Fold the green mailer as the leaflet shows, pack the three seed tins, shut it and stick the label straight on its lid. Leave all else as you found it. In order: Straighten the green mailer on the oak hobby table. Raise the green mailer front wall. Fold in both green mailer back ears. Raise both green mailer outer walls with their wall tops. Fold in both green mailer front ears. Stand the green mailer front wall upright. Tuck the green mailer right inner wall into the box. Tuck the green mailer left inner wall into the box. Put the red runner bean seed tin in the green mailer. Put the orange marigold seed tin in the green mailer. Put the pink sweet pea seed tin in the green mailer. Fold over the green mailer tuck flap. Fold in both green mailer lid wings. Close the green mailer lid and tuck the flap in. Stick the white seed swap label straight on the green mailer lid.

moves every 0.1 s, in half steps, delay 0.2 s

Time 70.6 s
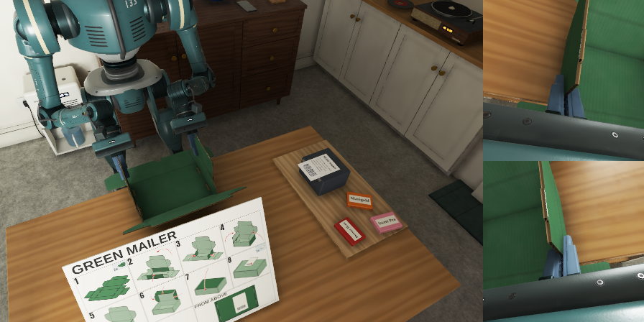C548 R417701410537570438411508455002e339696476 L471701437527570433411492455002e467695539

R478522489525498458500 L524522511480500545500e518490559
R480524490525498456500 L522524511480500545500
R482524490525498460500 L521526508481500543500
R489520494516498475500 L513520505488500528500
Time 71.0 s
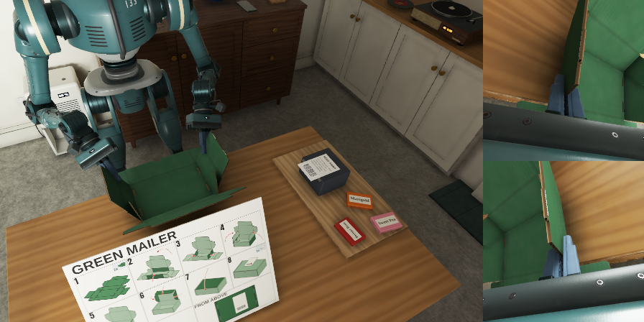C548 R411702407560563450420543459002e327694480 L476702440505563422419457460002e471693551

R496514499
hold
hold
R504510503502498500528 L498510498502500500528
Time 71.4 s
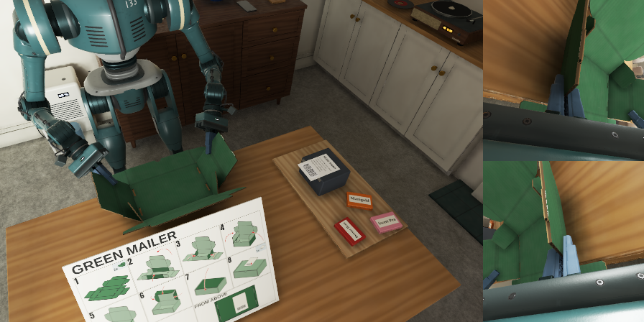C548 R409704406569556455428559463002e321693483 L479704441496556417428441464002e474691559

hold
hold
hold
hold
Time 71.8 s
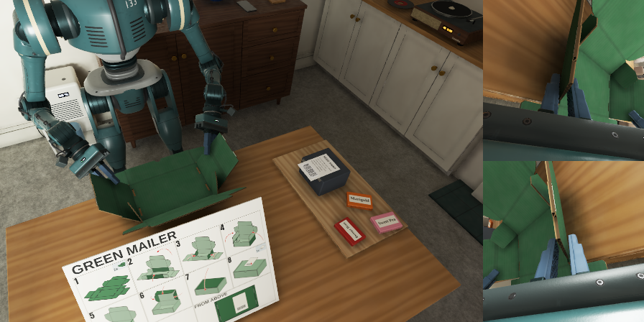C548 R409705406569557455428559463021e321693483 L478705441496557418428441463017e473692558

hold
R496496501 L500498508
R472478517 L500478541499500504500
R451464539501502496500 L497462573494496507500
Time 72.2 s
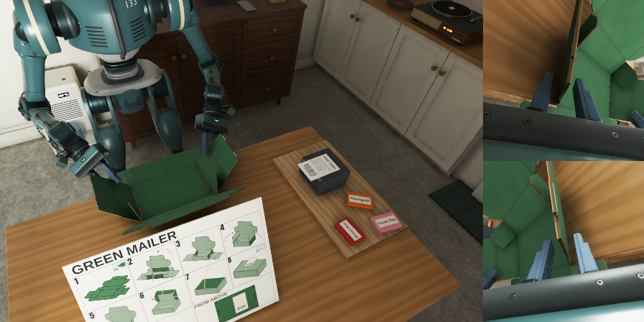C548 R409705406569557456428559463030e321693483 L478705441495557418428441463030e473692558

R449476557506510483500 L485480583481486521497
R459498567511518466497 L471510578466476536500
R468516567511524455500 L469528571458470544500
R475526562512526451500 L472534566458470544500
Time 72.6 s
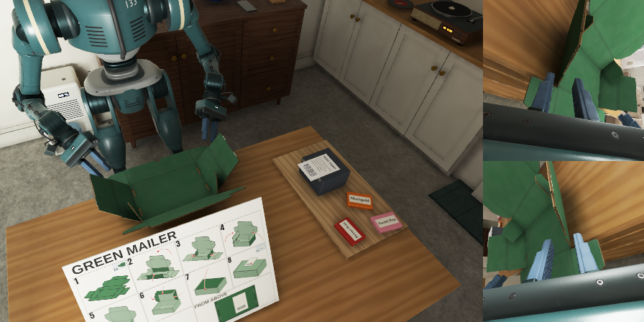C548 R400700415572552454432566469030e313690491 L476700456495549413438430465027e470688573

R481532551512526451500 L479536551460470543500
R484532539511524455503 L486540536463470539509
R488536526509524457500 L489548514463470539500e560494488
R495542513509526455500e439478422 L486558487461470541500e523536450
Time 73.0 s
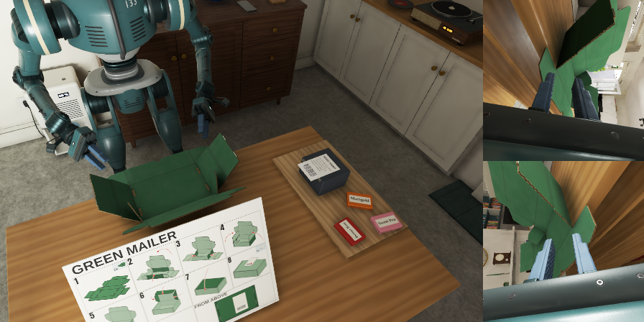C548 R395705428577530443456589486027e306682515 L471707468505520402472406479029e461678594

R498546502510528453506 L485548476469478532500e493546443
R505546495506528450500 L493522486485490515500
R506536493504522460500
L500498500500500500500
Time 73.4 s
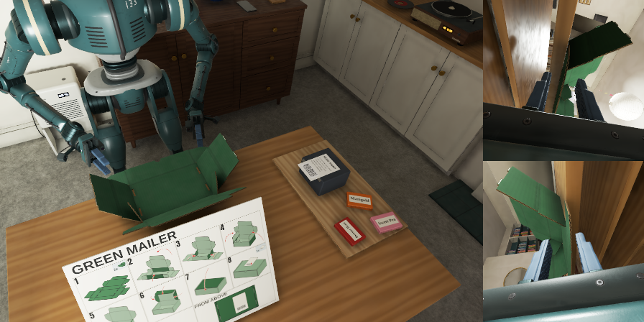C548 R394715431571509430487599499036e295678503 L468718467520501402499400499036e467682587

R500502498
hold
hold
R512498482500506500500 L508500481500494500500
R521498466500512500500 L516500464500488500500
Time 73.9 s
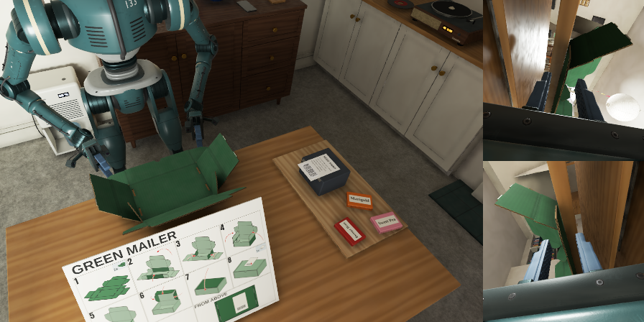C548 R395718430567500426500600500036e299682499 L468718467521500402500400500036e467682586

R527498461500516500500 L517498457500484500500
R525498460500516500488 L517498459500484500488
R525498460500516500500 L516500461500484500500
R524498464500514500500 L516500462500486500500
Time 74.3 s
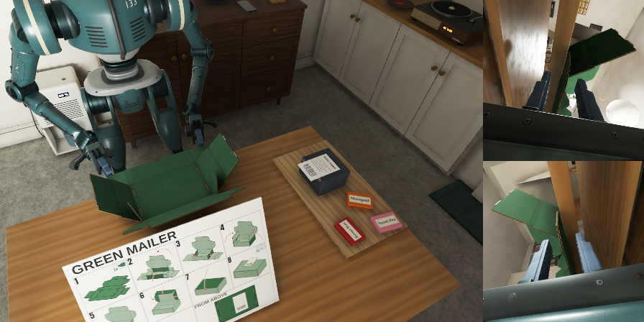C548 R399718424561500421500600500036e306686502 L470718461528500404500400500036e461687581

R515500479500508500500 L509500475500492502500
hold
hold
R500500500500500500471 L500500502500500500476
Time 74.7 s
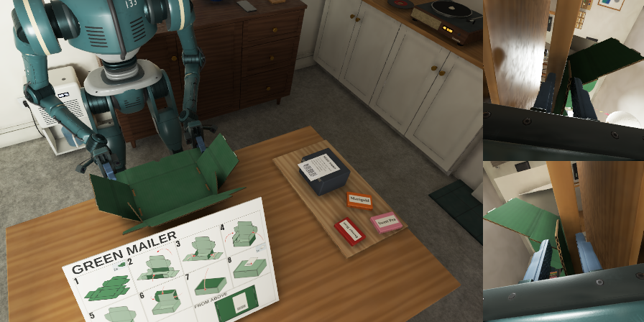C548 R404718417553500415500600500036e317691504 L473718453537500407500400500024e453691574

hold
hold
hold
hold
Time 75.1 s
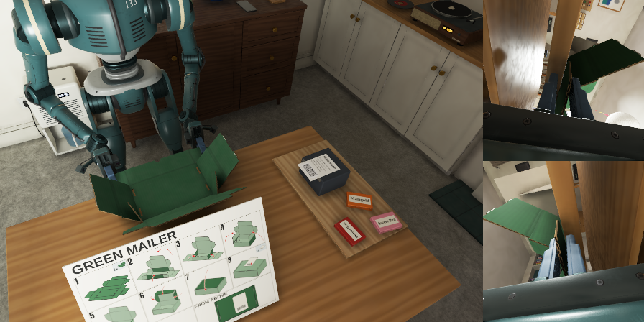C548 R404718417553500415500600500007e317691504 L473718453537500407500400500014e452691574

hold
hold
hold
Le506500499
L498500500e529498498
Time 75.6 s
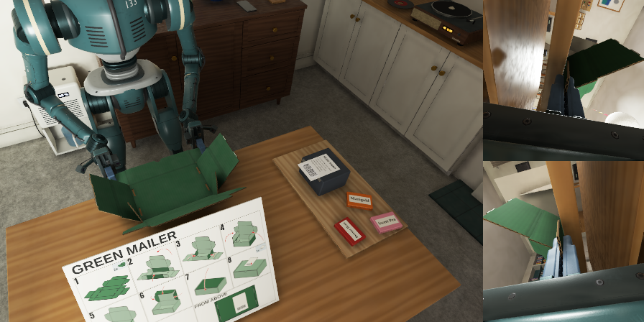C548 R404718417553500415500600500002e317691504 L473717453537499407501400501002e453691574

Le548496496
R500500500 L500500498e557494491
Le560492488
Le553492489
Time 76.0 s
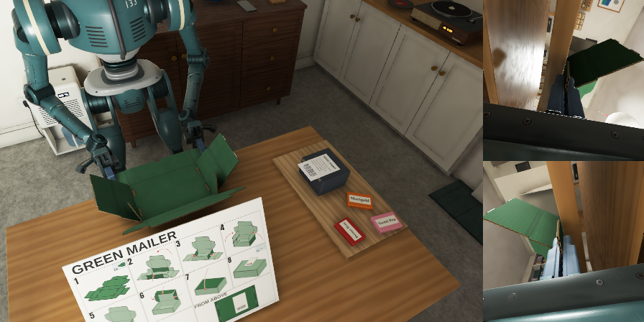C548 R403718417553500415500600500002e317691504 L473717453538500407500400500002e458691574

Re488498479
Re478496461
Re475494454
R500496500496500509500e479494463 L498496500504500491500
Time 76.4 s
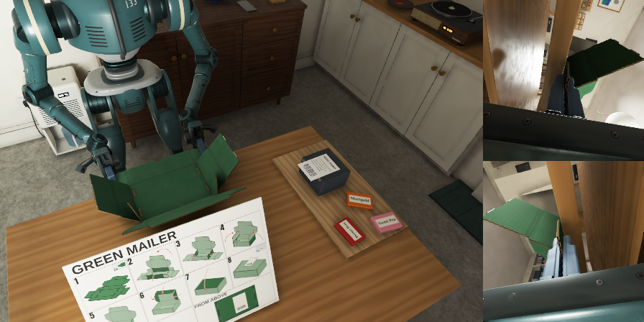C548 R403718417553500415500600500002e316691503 L473717453537500407500400500002e468689572

R502482500483500533500 L496482499518500465500
R506468501472500555500 L495468497530500443500e472502515
R510462500466500566500 L493464492534500434500
R517464497465500568500 L493466486535500432500
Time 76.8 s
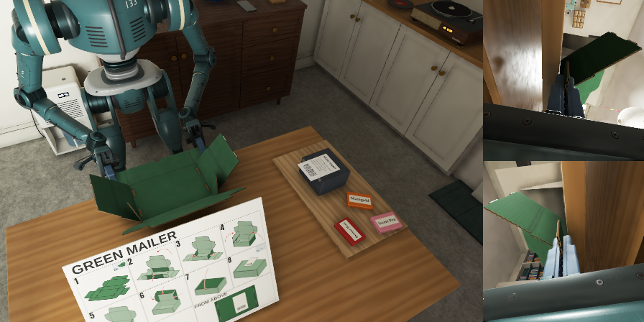C548 R404715417553502415484598492002e312690497 L473715453538502407484402492002e466689573

R521472496465500568500 L492472480534500434500
R524478495466502566500e548510533 L490476478534500434500e461512484
R527480496466502566500e526508495 L487480475535500432500
R529482496465500568500e507510467 L485482472535500432500
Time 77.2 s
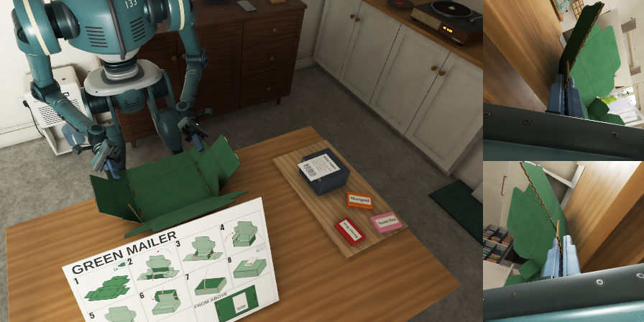C548 R407708416551506414439573469002e320691509 L472708450539506408440427469002e457691574

R529488496465500568500e504510454 L483486472535500432500
R531492496465500568500e508510453 L483490472532500433500e501512467
R531496498465500568500e513510456 L483494472532500433500e518510463
R531502498465500568500e517510457 L483498474535500432500e527510461
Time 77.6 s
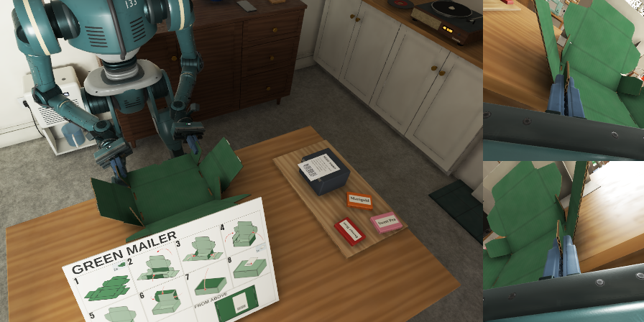C548 R413705416547509412414525456002e323693504 L468705444543509410414475456002e452693569

R531504500466500566500e520508461 L483502476535500432500e525508460
R526508501466500566500e523506468 L482508478535500432500e518506461
R523510505465500568500e521504470 L483512482535500432500e516504464
R519514506465502568500e518504471 L482514488535498432500e511504468
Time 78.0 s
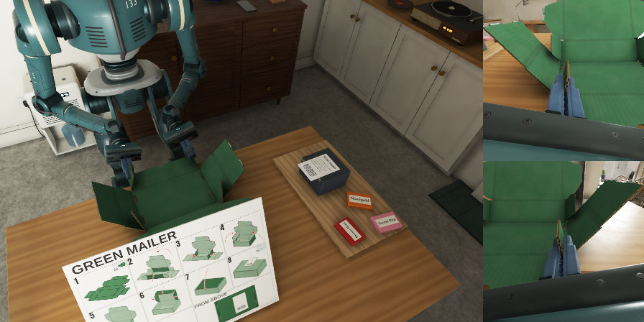C548 R420705416543508410415470457002e327695495 L464705439547509412415531457002e456695560

R517518508465500568500e516502473 L486518491535498432500e512502470
R511518504469502561500e514502481 L489518494529498441500e507502477
R504512501482502535500 L496510497517498467500
hold
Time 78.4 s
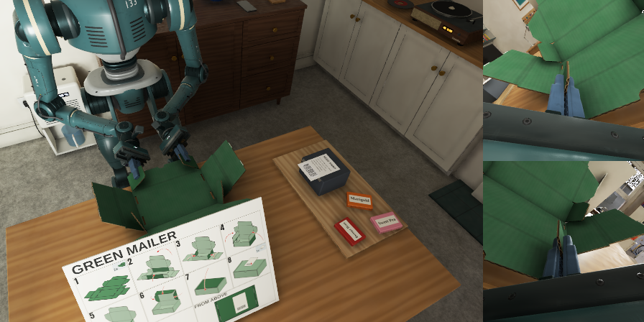C548 R425708418540505408442424471002e331696488 L460709436551506414442576471002e459696553

R496500497 L504500501500498498500
L506500501
hold
R494498499504502493500 L505498505497498505500
R485492503514502470500 L507492514484498527500
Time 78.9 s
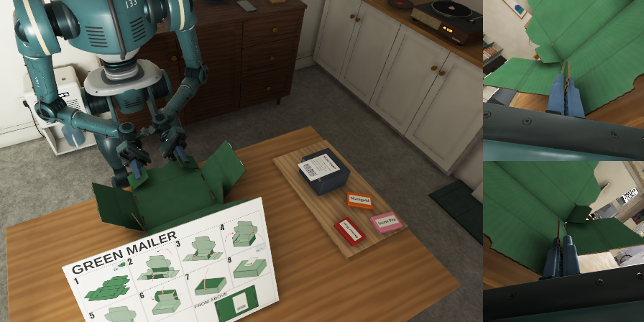C548 R426709418539505408450417474002e332696487 L459710436551505414450583475002e459696551

R474488505525502450500 L512488523473500550500
R470488506530502443500 L513486527469500559500
R468488506531500441500 L514490530469498561500
R469492504531500439500 L516492530467498561500
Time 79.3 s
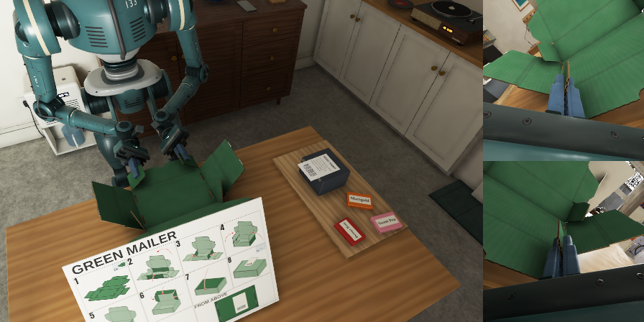C548 R423708419540506409435432467002e329696489 L460708438550507414435569468002e459696555

R469494504531500439500 L516494530467500559500
R467498503531502441500 L516498530469500559500
R466502505531502441500e462486506 L516502530469500559500
R466504505531500441500e460484504 L516508530469500561500
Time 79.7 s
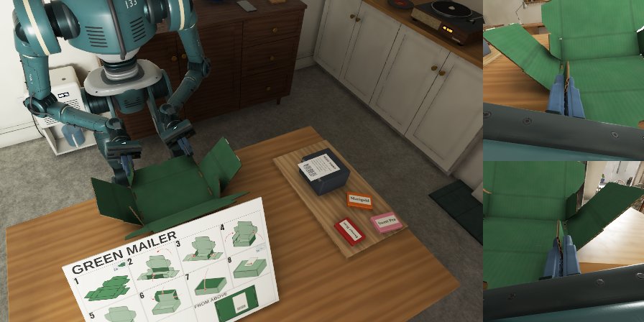C548 R417706420544508410414476456002e322694492 L462706444547508412413525456002e461694562

R471506504529500447500 L515510528472500553500
R483506503519500469500 L508510518485498532500
hold
hold
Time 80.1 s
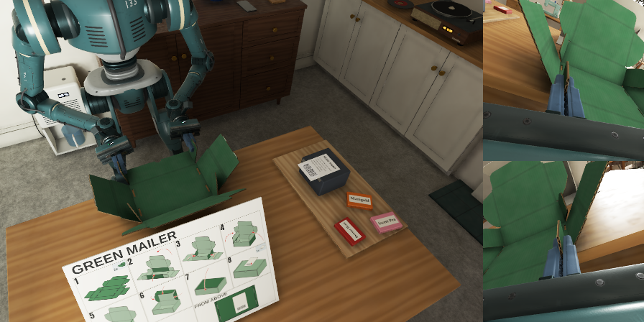C548 R411707421547507412413523456002e315691493 L466706449543508410413477457002e464691569

hold
R500502502502500502524 L500506502502500500524
hold
L500502502
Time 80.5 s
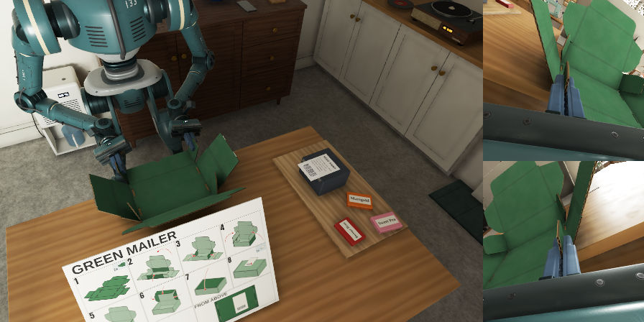C548 R410707421547507412415528456002e314691493 L466706450543507410414473457002e465691570

hold
R500498500
R488468498501500496500 L504470509499502496500e516492510
R475428493502500492503 L509432524499504487500e531482527
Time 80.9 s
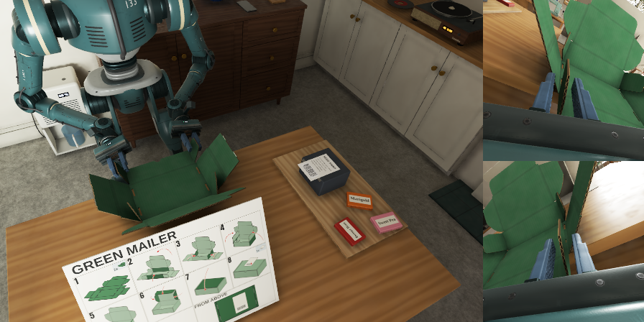C548 R410707421547508412414527456026e314691493 L466707450543508410414473457026e464691570

R466408475503500478500 L504436529501510467500
R464410449504502460500 L491468525501518445503
R463418431504502450500 L481494521500524433500
R463422425505500446505 L477504522498524430500
